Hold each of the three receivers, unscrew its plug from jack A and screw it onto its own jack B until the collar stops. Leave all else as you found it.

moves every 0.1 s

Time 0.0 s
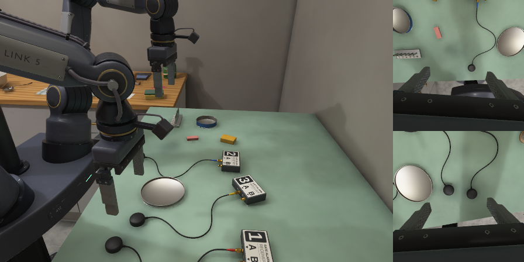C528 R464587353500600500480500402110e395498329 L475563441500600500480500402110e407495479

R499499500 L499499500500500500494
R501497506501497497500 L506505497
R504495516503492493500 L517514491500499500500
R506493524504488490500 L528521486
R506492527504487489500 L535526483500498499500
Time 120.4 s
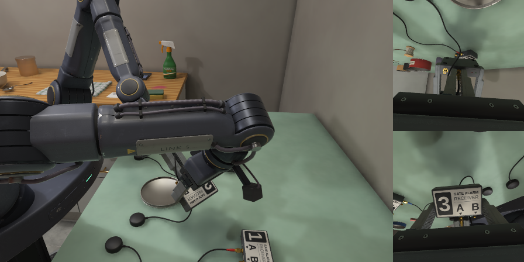C528 R496591363464585538428500431084e441539323 L493586365556559442572500569008e430499450

hold
hold
L499500500501501500500
L500500500503503498500
L500500500513514486500
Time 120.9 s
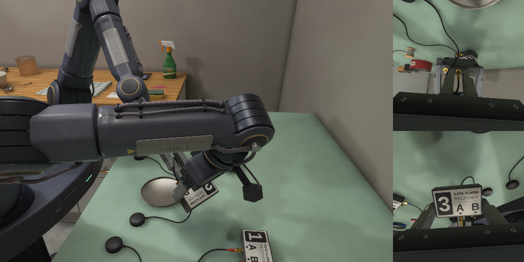C528 R496592362465586538427500431084e441539323 L493586365555560442573499569015e429499449

L499500500523526474500
L499500501528531469500
L499499501530532468500
L499499501530532468500
L499499500530533468500
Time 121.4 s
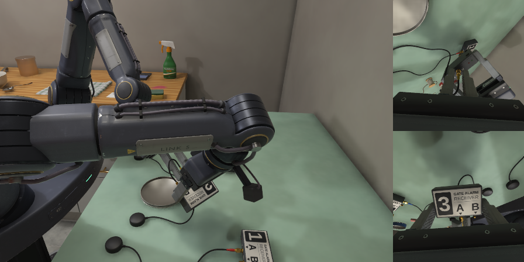C528 R496592362465586538427500431084e441539323 L493586365556560442579441515015e425497445

L499499500530533468500
L499499500529532468500
L499500501529532468500
L499500501530532468500
L500499500530532468500
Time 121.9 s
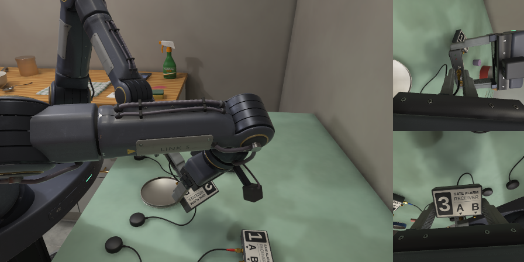C528 R496592363465586538427500431084e441539323 L493586365556560442511425434015e422497441

L499499500529532469500e493500489
L499500501529532469500
L499500501530532468500
L499499500529532468500
L499499500529532468500
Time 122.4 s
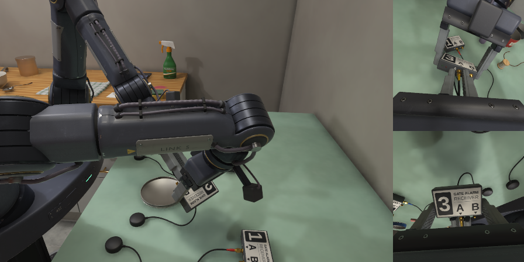C528 R496592362465586538427500431084e441539323 L493586365555560442442477422015e417496435

L500499501529531469500
L499499501530532468500
L499499501530533468500
L499500500529532468500
L500500500529532468500
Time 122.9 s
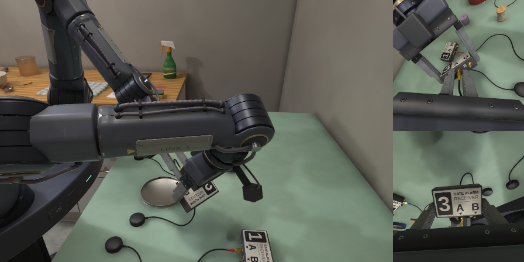C528 R496592363465586538427500431084e441539323 L493586365555560442420558484015e411497427

L499499500530532468500
L499499501529531469500
L499499501529532468500e480511471
L499499501529532468500
L499499501527529471500
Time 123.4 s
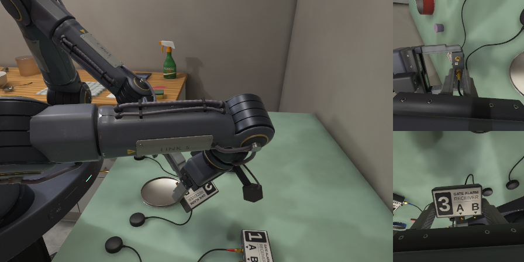C528 R496592362465586538427500431084e441539323 L493586365555560442478578559015e401502414

L499499501517518481500
L499499501506507493500
hold
L500499501
L500499501499499500485
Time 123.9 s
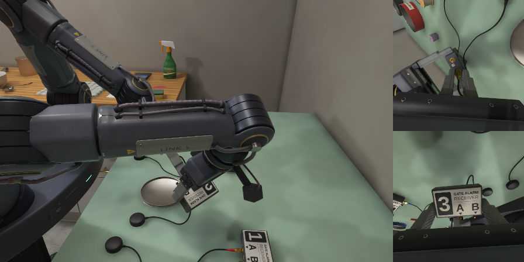C528 R496592362465586538427500431084e441539323 L493586365555560442502569573015e399504410

hold
hold
hold
hold
hold
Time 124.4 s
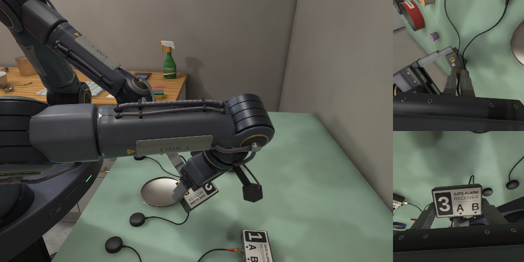C528 R496592362465586538427500431084e441539323 L493586365555560442501569572008e399504410

hold
hold
L499500501488487513500e507496508
L499500501476474526500
L499499501470468532500
L499499501470468532500
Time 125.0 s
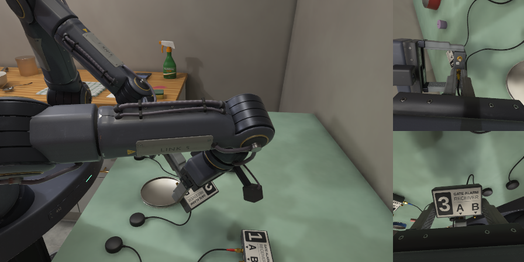C528 R496592362465586538427500431084e441539323 L493587365555560442453580537008e404500417

L498499501471468531500
L498499501470467532500e518493522
L498499501470468532500
L499499501470468532500
L499499501470468531500
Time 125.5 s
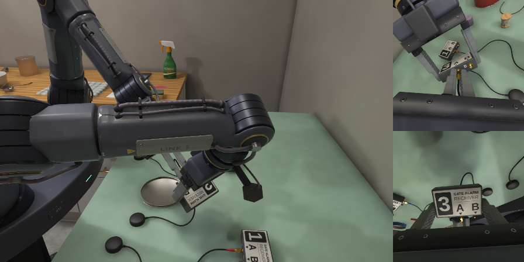C528 R497591362465585538427501431084e441539323 L493587365555560442417536458008e413497430

L499498501470468531500
L498498501471469531500
L499498501471469531500
L499499501470468531500
L499498501470468531500
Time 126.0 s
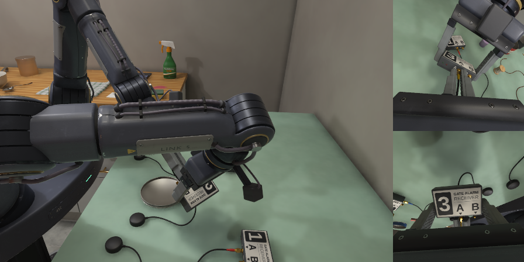C528 R496591363465585538427500431084e441539323 L493586365555560442458459419008e419496437

L499498501471468531500
L499498501470467532500
L499498502470467531500
L499499502470468531500
L499499502470468532500
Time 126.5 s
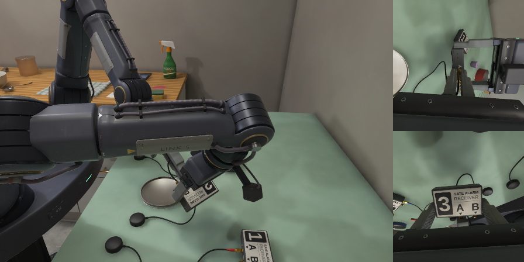C528 R496591363465585538427500431084e441539323 L493586365556559442531420448008e422497441

L499499502470467532500
L499499501471467532500e503501504
L499499501472468531500
L499499502471468531500
L498499502470468532500
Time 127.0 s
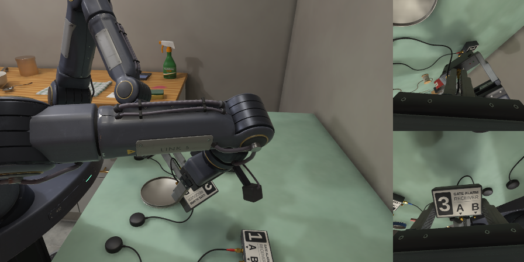C528 R496592363465585538427500431084e441539323 L493586365555560442583456533008e426498445

L498499502470468532500
L498498502473470529500
L498499502484482518500
L498499501494493507500
hold
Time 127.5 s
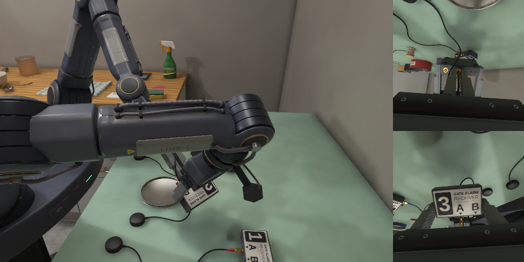C528 R496592362465586538427500431084e441539323 L493586366555560442573500569008e429499450

hold
L499498501500501499500
L497497501e498499500
L494497499500500499500e496498496
L491498496e495498494
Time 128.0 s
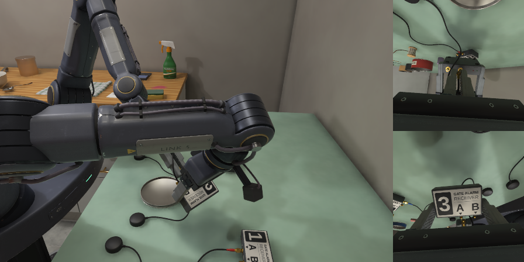C528 R496592363465586538427500431084e441539323 L491585365556559442573499569008e428498449

L492499495
L495500496
L497500498
hold
hold
hold
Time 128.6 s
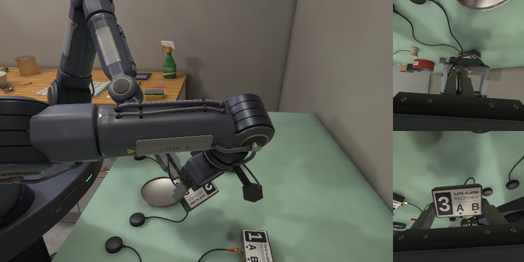C528 R496592362465586538427500431084e441539323 L489585364556559442573499569008e427498448

L497499498
L494499495
L494500494
L496500496
L498500498
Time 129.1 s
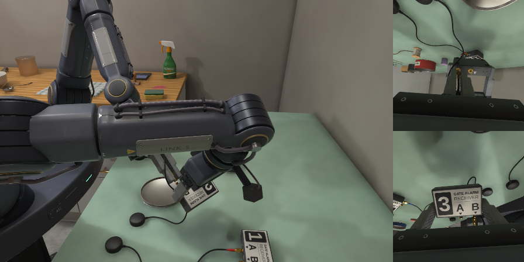C528 R496592362465586538427500431084e441539323 L488585361556560442573499569008e426498446

L500500499
L500500499
L500500499
L500500499
L501501499
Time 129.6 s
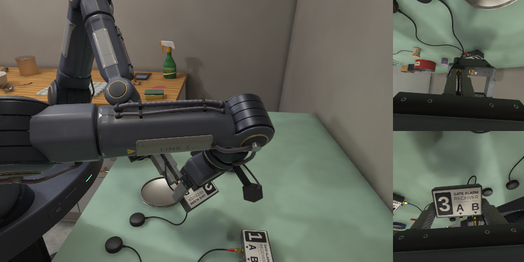C528 R496592362465586538427500431084e441539323 L488586360556559442573499569008e426498445

hold
L500501500
L500500500
hold
hold
L500500500512513487500
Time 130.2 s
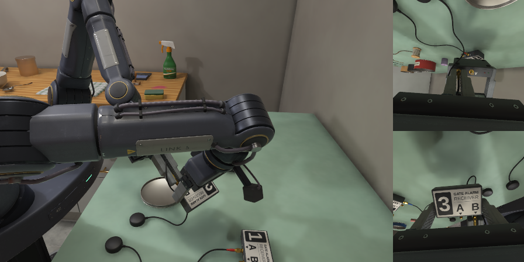C528 R497592362465586538427501431084e441539323 L488586360556559442573499568008e427498445

L500500500524527474500
L499500500530533468500
L500501500530533467500
L500501500529532467500
L500500501529532468500
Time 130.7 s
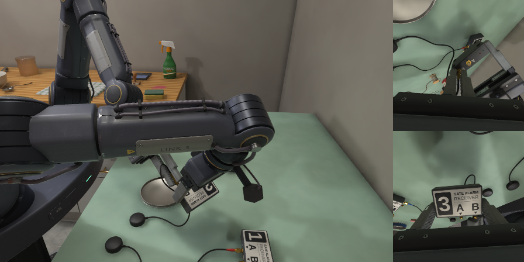C528 R497592362465586538427501431084e441539323 L488587360555559441576436507008e422497440

L500500501530532468500
L500500501530532468500
L500500500530532468500
L501500501530533467500
L501500501531533467500
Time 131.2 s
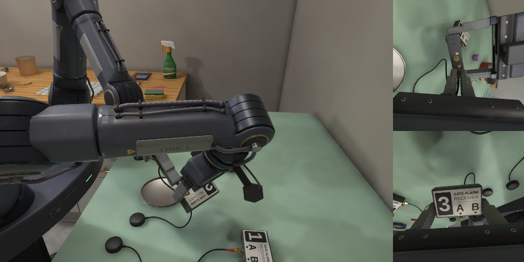C528 R497592362465586538427501431084e441539323 L488587360555560441513425435008e418496436

L501500501530533467500
L500500501530533467500
L501499501530532467500
L500499501531533467500e488501486
L500499501530532467500
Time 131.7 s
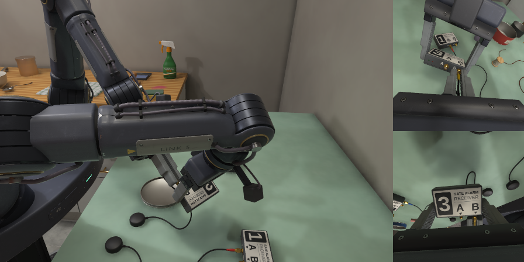C528 R497592362465586538427501431084e441539323 L488587360555560442437485424008e413496431

L500499501529532468500
L500498501530533467500
L500498501530532468500
L500498501530532467500
L500498501529532467500
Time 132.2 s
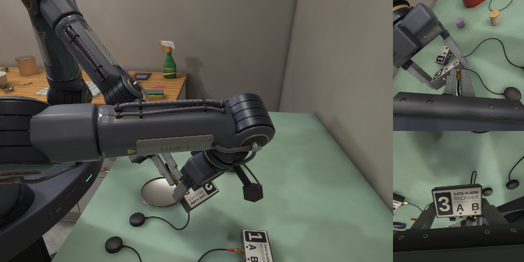C528 R497591362465585538427500431084e441539323 L488587361555560442420559485008e406498423

L499498501529532468500
L499498501529532468500
L499498501529531469500
L499498501530532468500
L499498501527529470500e481517474
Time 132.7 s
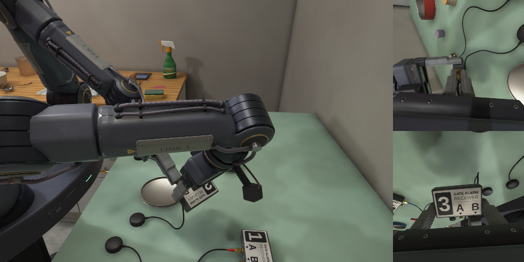C528 R496591363464585538427500431084e441539323 L488586361555560442478578559008e395503411

L499499501517519481500
hold
L500498502501501499500
L499499502
hold
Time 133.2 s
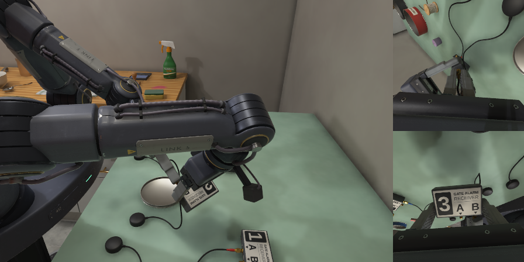C528 R496592363464585538427500431084e441539323 L488586360555560442502569573008e392506406

L499499502500499500510
L499498502500499500507
hold
L499499501
L499500501497498502500
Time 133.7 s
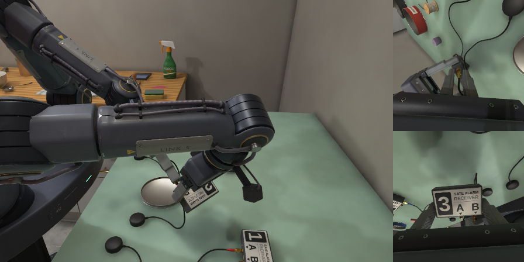C528 R496592362465586538427500431084e441539323 L488586361556560442501569572015e392506406

L499500501487487513500
L499500501477475525500e516488519
L499499501471469531500
L499499501470468531500
L499500501471468531500
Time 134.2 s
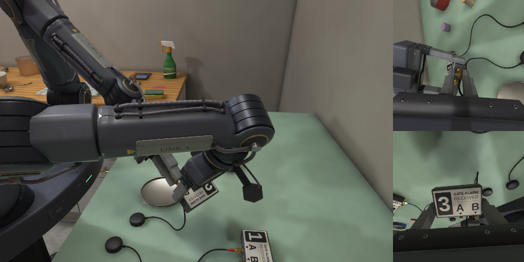C528 R496592362465586538427500431084e441539323 L488586361556559442446579529015e399501416

L499500501471468532500
L499499501470468532500
L499499501470468532500
L498500501471468532500
L498500500471469531500
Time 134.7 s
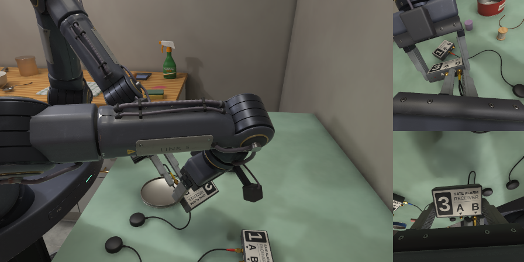C528 R496592362465586538427500431084e441539323 L488586361555560442418529451015e410497428

L498500500471469531500
L499500501470468531500
L500499501470467532500
L499499500470468532500
L499499500471469531500
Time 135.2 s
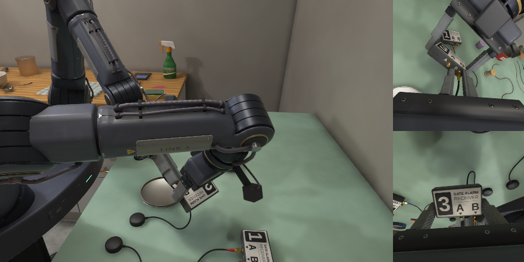C528 R496592362465586538427500431084e441539323 L488586360555560442474446420015e415496433

L499500501471468531500
L499499501470468532500
L499499500470468532500
L499499501471468531500
L498499500471468531500
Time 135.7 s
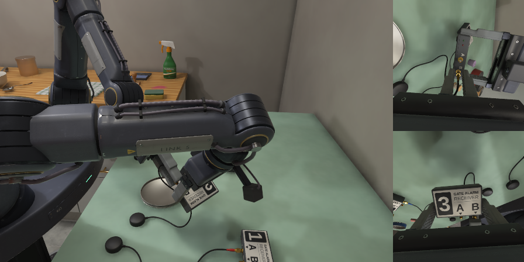C528 R496592362465586538427500431084e441539323 L488586360555560442546420461015e419497437

L499499501470467532500e508501506
L499499500470468532500
L499499500471469531500
L499499501471468531500
L499499501471468531500
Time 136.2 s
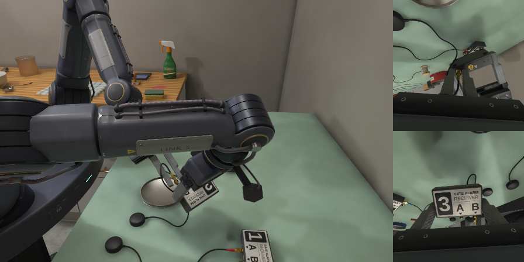C528 R496592362465586538427500431084e441539323 L488586360555560442583469547015e424497442

L499499501472470529500e512503509
L499499501483482518500
L499499500494493506500
L499499500499499501500
hold
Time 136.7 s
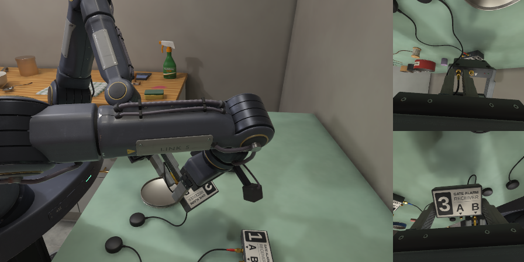C528 R496592362465586538427500431084e441539323 L488586360556559442573500569015e427498444

hold
L499499501500500499485
hold
hold
hold
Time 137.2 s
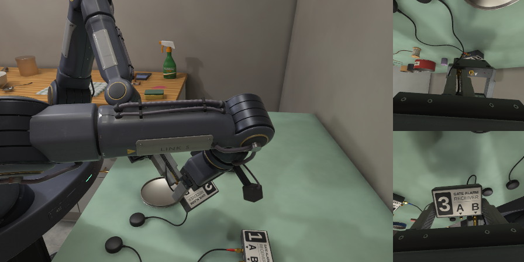C528 R496592362465586538427500431084e441539323 L488586360556559442573499569008e427498445

L499500500502503498500
L499500500512514487500
L499500500524525475500
L499499500529531469500
L499499500530532468500
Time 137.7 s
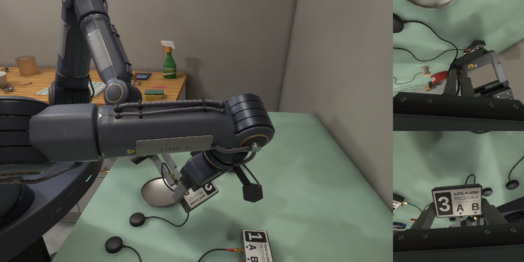C528 R496592362465586538427500431084e441539323 L488586360555559442583452530007e423497441

L500500501530533468500
L500500501529532469500
L500500501529532469500
L499499501529532468500
L499499501529531469500
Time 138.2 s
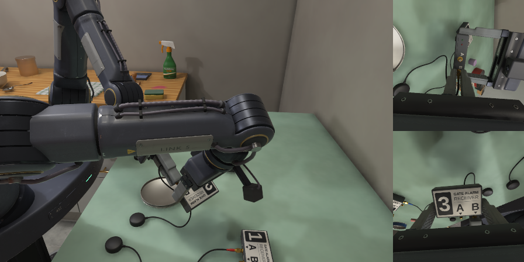C528 R497592363465586538427500431084e441539323 L488586360555560442536420452007e419496437

L500500501529531469500
L500500501529532468500
L500500501529532468500
L500499501529532469500
L500499501530532468500
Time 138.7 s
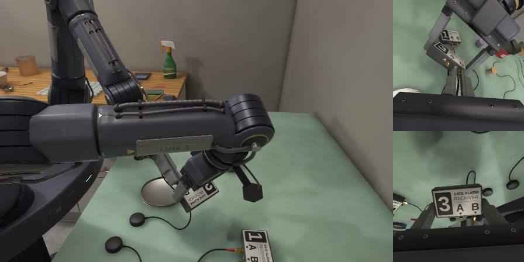C528 R497592362465586538427501431084e441539323 L488586360555560441455462419007e415496433

L500499501529531468500
L500500501529531468500
L500499501530532468500e487502485
L500499501530532468500
L500499501530532468500
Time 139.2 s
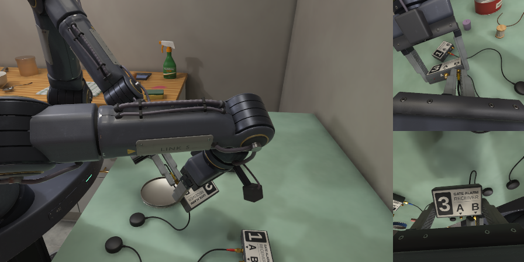C528 R497592363465586538427501431084e441539323 L488587360555560442416540462007e409497427

L500499501529531468500
L500499501529532468500
L500499500529532468500
L500499500530532468500
L500500501530532468500
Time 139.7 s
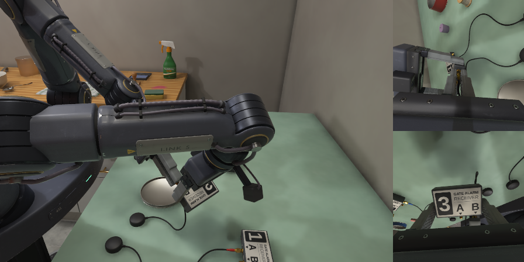C528 R497592362465586538427501431084e441539323 L488586360555560442455580540008e400501416

L500500501529531468500e478518469
L500499501527529470500
L500499500517519481500
L500499501506507493500
hold
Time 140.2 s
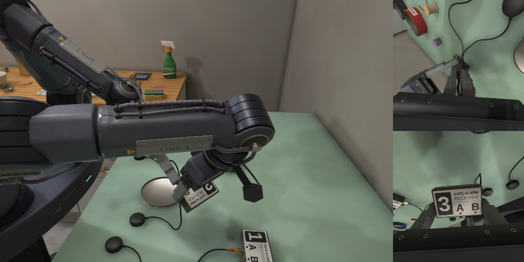C528 R497592362465586538427501431084e441539323 L488586360555560442502569573008e392507405

hold
hold
L500499501499499500510
L500499501499499500507
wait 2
L499500500498497503500
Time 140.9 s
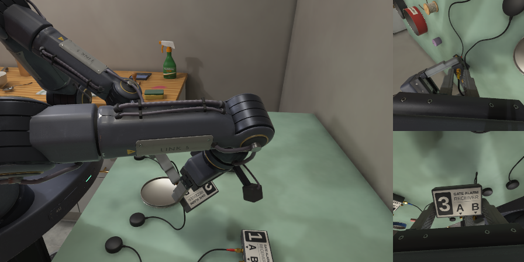C528 R496592362465586538427500431084e441539323 L489586360556559442502569572017e392507405

L499500501488487513500
L499499501476475525500e515488518
L499499502471469531500
L498499501471468531500
L499499501470467532500
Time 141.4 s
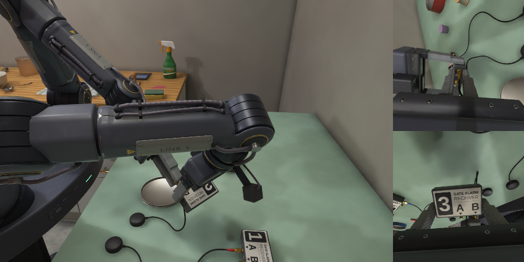C528 R496592362465586538427500431084e441539323 L489586360556560442446579529015e399501415

L499500501470468532500
L499499501470468532500
L498499501471468532500
L498499501471468531500
L499500501471469531500
